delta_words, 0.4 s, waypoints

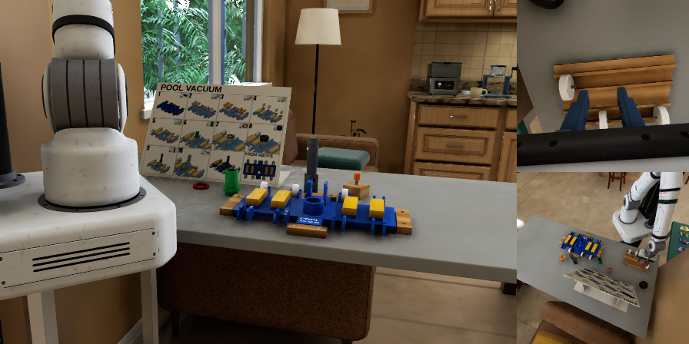R -387 247 1131, 1 100 0, 97 -1 -25, 36. Base. Camera 1169, 1 24 97, 100 -2 0

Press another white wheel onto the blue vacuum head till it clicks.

R left 62 down 14 away 8 tipaway 0 B500500500
